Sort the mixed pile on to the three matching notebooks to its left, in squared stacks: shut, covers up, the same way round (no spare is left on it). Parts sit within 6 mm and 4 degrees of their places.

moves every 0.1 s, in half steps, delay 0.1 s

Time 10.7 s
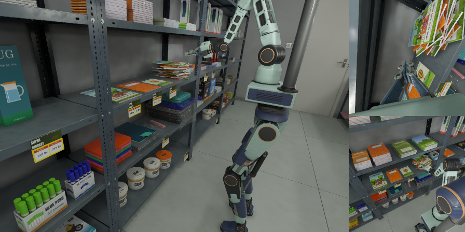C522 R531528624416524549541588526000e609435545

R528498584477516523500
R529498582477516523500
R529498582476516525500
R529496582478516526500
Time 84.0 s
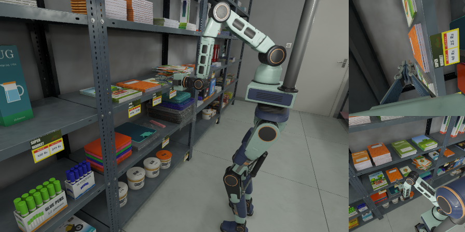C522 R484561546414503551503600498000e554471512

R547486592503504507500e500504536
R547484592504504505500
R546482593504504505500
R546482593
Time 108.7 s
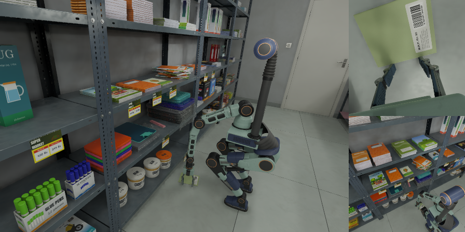C522 R551812601500600500596500471078e561655601

R520500564500522500503
R521500562500518500500
R522500560501514498500
R527500561501512498500
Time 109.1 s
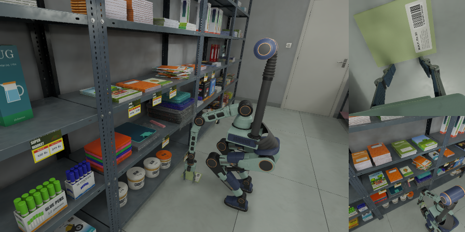C522 R555812615500600500590500457081e565655613

R529500560500510500500
R531500559
R530500556
R533500558
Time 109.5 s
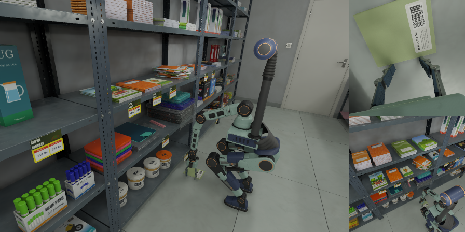C522 R562812628500600500588500452081e571655625

R533500558
R533500558
R532500560
R532500557
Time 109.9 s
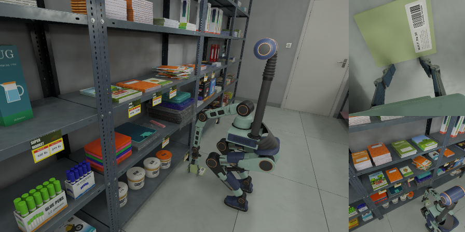C522 R569812640500600500588500452081e579655636

R533498558
R534500557
R533500558
R533500558e548504537
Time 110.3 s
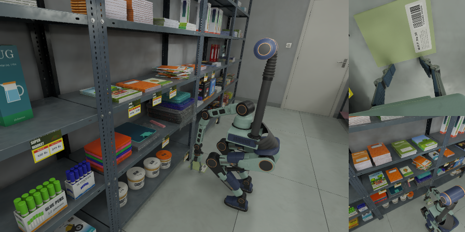C522 R576812653500600500588500452081e589655645

R532500557e550504533
R533500555e549504528
R535496555502502501500e546502528
R542478538504502505500e533474534
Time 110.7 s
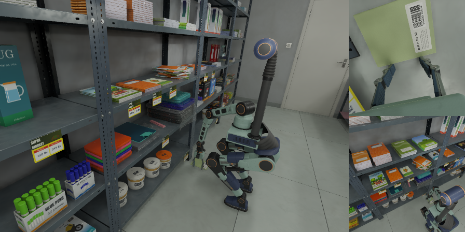C522 R583812665500600499588500452081e600657652

R552462523506500506500e527452539
R567474526506500506500e547466538
R581492537504500508500e575488538
R589500543504500508500
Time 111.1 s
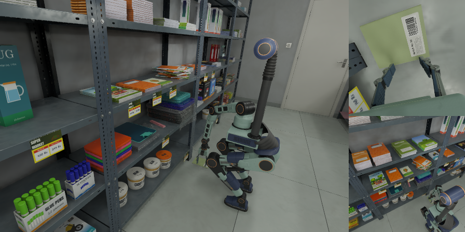C522 R596807672495600503588506452081e611650660

R582500543504500508500
R550500526
R518500509
hold
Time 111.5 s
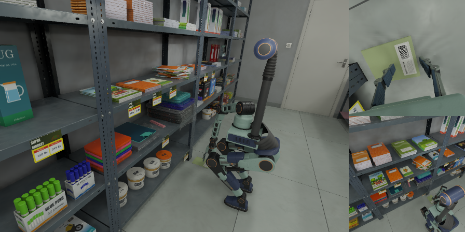C522 R610807679490599505587511452081e625650664

hold
hold
hold
R499500502
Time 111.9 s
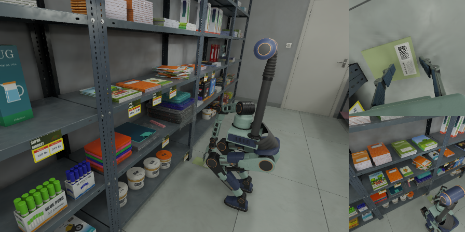C522 R610807679491599505587511452081e624650664

hold
hold
hold
R500518500
R497532501
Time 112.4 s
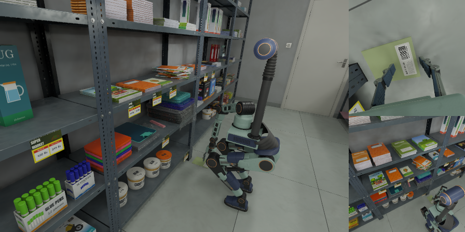C522 R610808679491599505587511452081e625652664

R483524508
R465506520
R456500526
R457500524
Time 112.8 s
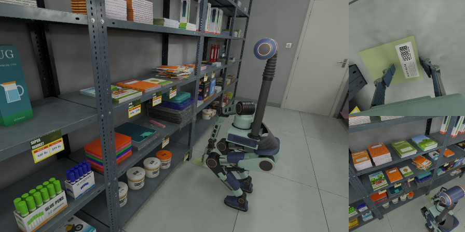C522 R605811682491599505587510452081e625657661

R466500518
R478500512
R489500505
R496500502
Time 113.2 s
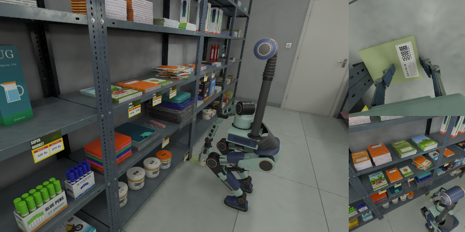C522 R598812685491599505587510452081e624659660

hold
hold
R496496502
R496492502
R496482502
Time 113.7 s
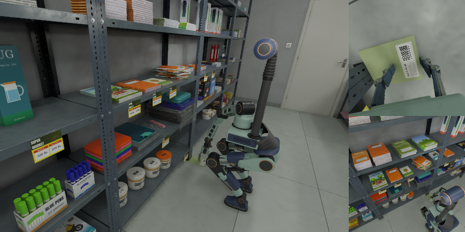C522 R598811685491600505587510452082e624658660

R493472503
R492460504502500504500
R491450503503500509500
R489442505506500513500
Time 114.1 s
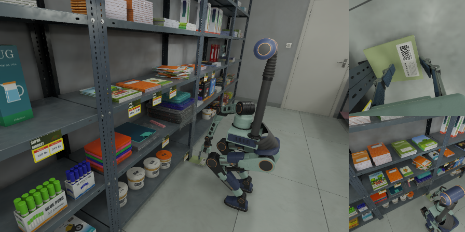C522 R598803686489599506587513453082e622648664

R486438507509500516500
R482438509509500518500
R479440510510500521500e503446514
R476440511513500523500e507450512
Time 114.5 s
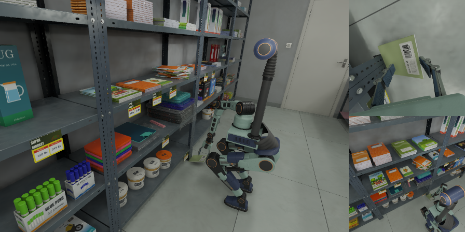C522 R596791687478597512585525454082e621635668

R475444512512500525500e517462511
R471446514513500528500e527474511
R471452514514500529500e535484509
R478470512511500519497
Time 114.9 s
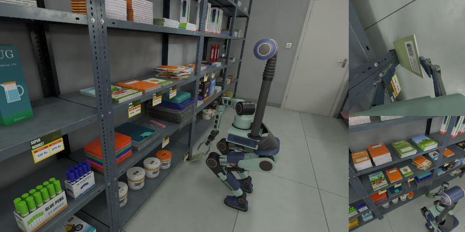C522 R591779689461590521579544457083e625627670

hold
hold
hold
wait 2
R486488507509500518500
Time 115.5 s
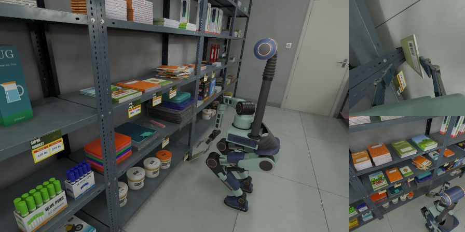C522 R590776690458588523577548458081e626627671

R482474509518500531500
R479470513521502538500
R479472513521500538500
R483476511520500535500
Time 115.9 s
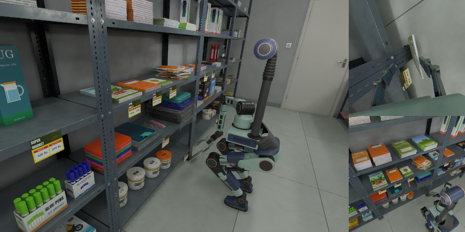C522 R587771691442575532565567464079e637632671

R486476510520500535500
R486476510518500534500
R486478510518500531500
R483482511518500531500
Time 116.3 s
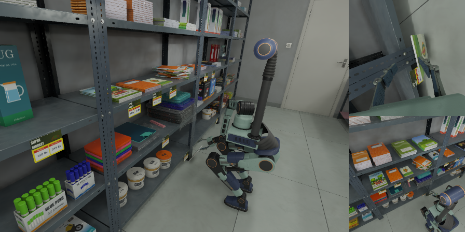C522 R584766693426554540547584474079e646642669

R482486512517500528500
R479488513513502523500
R479492513509502518500
R488496507
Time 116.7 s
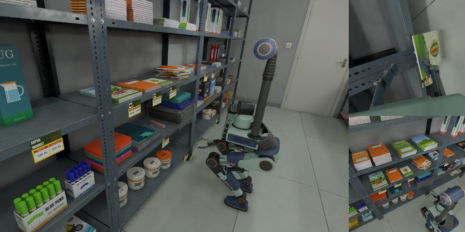C522 R579763696417534545529594484079e648652665

R496498502
hold
hold
R493502503502500504500
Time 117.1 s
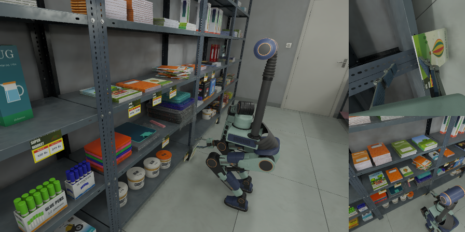C522 R578762696417531546527595485079e648653664

R488502507504500505500
R488508507504500505500
R492512504
R496518502498500499500
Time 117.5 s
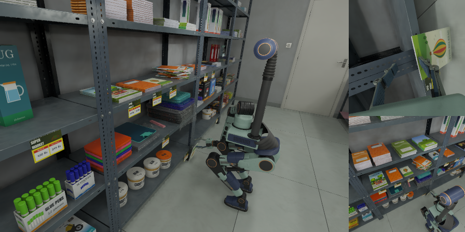C522 R576764698416527546524596487078e647657662

R496518502498500496500
R498512503
hold
hold
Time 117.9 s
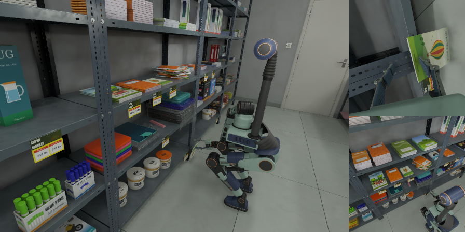C522 R575766698416529546525596486080e646658662

hold
R498506499493500488500
R498510499485500476500
R501510498484500470500
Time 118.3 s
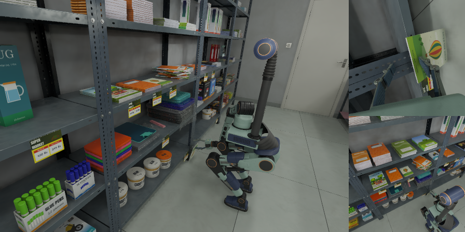C522 R575767698419538544534592481080e644653665

R505510496482500469500
R510512492481500468500
R513512492481498468500
R515514488482498469500
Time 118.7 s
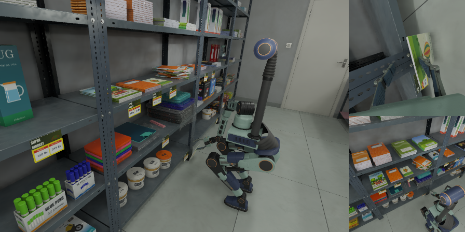C522 R578770697431562537555578470080e638639670

R518516488482500469500
R519520489482500469500
R519522489484500470480
R519524489486500471500
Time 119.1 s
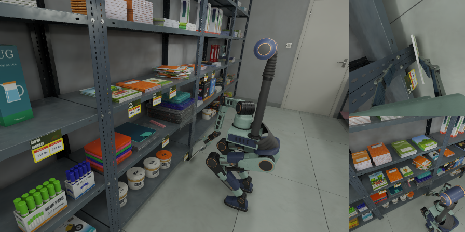C522 R582774694448581528571559461078e629630671

R519524489486500474500
R511516495491500484500
R504506498
hold
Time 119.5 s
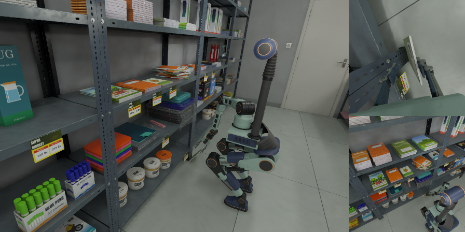C522 R585778693459588523577547458060e624628670

R498500499500500500460
R498500499500500500460
R500500500500500500460
R500500500500500500460
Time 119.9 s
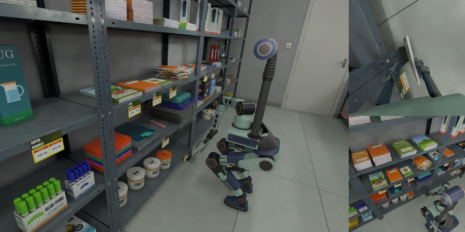C522 R585778693459588522577547458033e624628670

R499500502500500500467
hold
hold
hold
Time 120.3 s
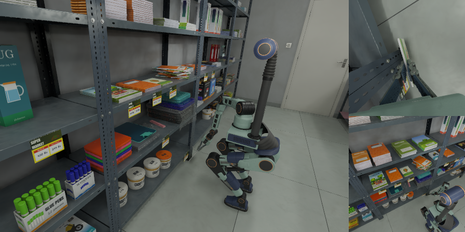C522 R584778693459588522577547458005e624628670

hold
R503496499
R507488497
R515470488
R525452481
R532442478
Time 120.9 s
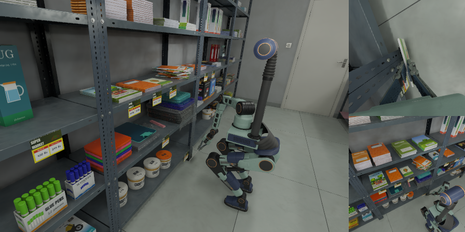C522 R587773691459588523577547458005e625622671

R532444478
R529446478e507444500
R529446478
R532444478
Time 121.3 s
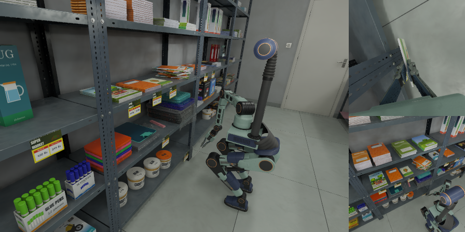C522 R594761686459588523577547458005e626609671

R529448481
R518468488
hold
R500500500
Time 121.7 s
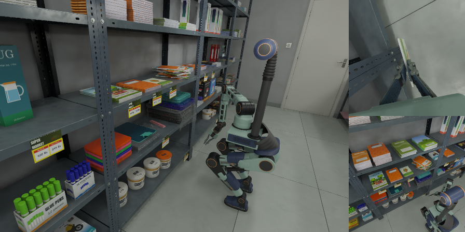C522 R599752683459588523577547457005e629601670

hold
hold
B499502500
B497506500
B495511499
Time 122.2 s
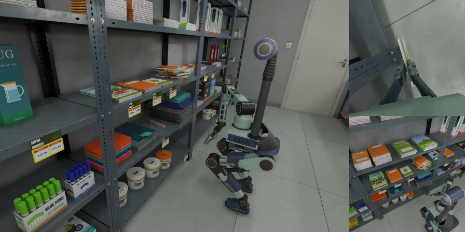C522 R599752682459588522577547457005e629601669

B493516499
B491521499
B489525499
B488528499
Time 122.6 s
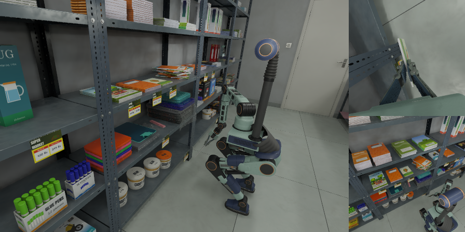C522 R598752674459588523577547457005e629602660

B487530499
B486533499
B485534499
B484536498
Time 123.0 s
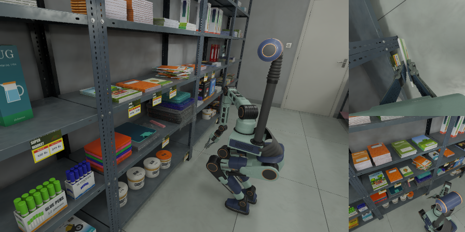C522 R597752659459588523577547457005e627602645

B484537498
B484537498
B485536499
B485534499
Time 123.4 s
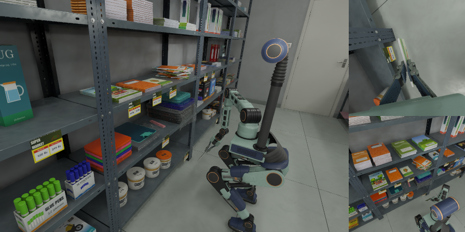C522 R595752642459588523577547456005e625602627

B486533499
B487531498
B488527499
B489523499
